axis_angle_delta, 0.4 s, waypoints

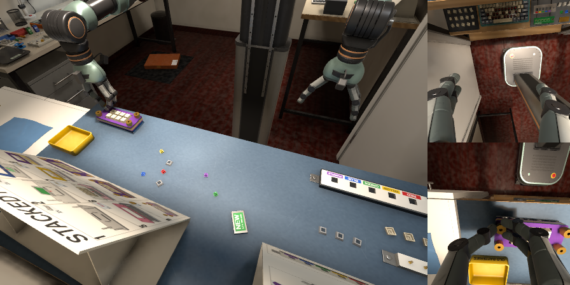R 377 -398 48, 0 1 -100, -10 99 1, 6, tips 0 -11 145, 12 12 146, -12 12 146. L 173 263 62, -1 -1 -100, -13 -99 1, 126, tips 0 75 145, 12 -74 147, -12 -74 147. Base. Camera 757 152 471, -61 -27 -75, -37 93 -3

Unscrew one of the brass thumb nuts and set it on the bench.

right position: 0.3 0.2 0.0; rotation: -0.01 0.00 1.00 46.8; gripper: 0.0; thumb: 0.0 1.3 -0.7; index: 0.0 -1.0 -0.4; middle: 0.0 -1.2 -0.5
left position: 0.0 0.0 0.0
base: 0.0 0.0 0.0
